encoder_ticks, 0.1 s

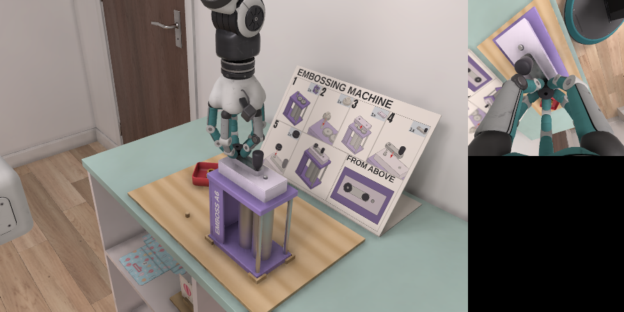R joints 1 35 108 0 38 -93, 574 -8 246, 0 0 -100, -4 100 0, 22, tips 0 -19 146, 18 -6 146, 12 15 147, -11 16 146, -18 -6 147. Torso joints 858. Base. Camera 74 -512 653, 60 61 -52, 72 -69 1
2058,2441,3272,2046,2476,991,22,0,-19,146,18,-6,146,12,15,147,-11,16,146,-18,-6,147,858,0,0,2048

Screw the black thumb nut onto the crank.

2058,2441,3272,2046,2475,1289,7,0,-8,140,3,-1,138,2,3,139,-3,3,138,-3,-2,139,858,0,0,2048
